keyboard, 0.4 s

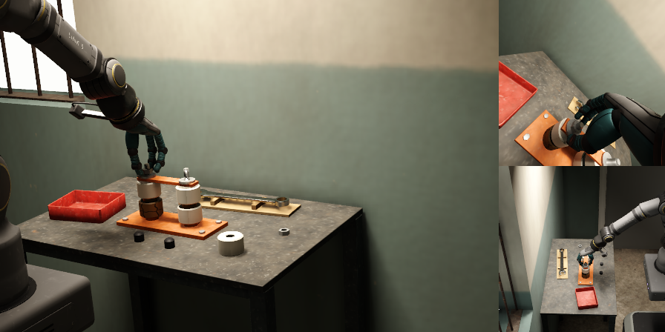R -216 412 1419, -1 100 -1, 54 1 84, 26, tips 13 20 104, 20 59 105, 5 58 105. Base. Camera 1319, -2 28 96, 100 6 0

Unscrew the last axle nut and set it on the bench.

> d1 r1 e40
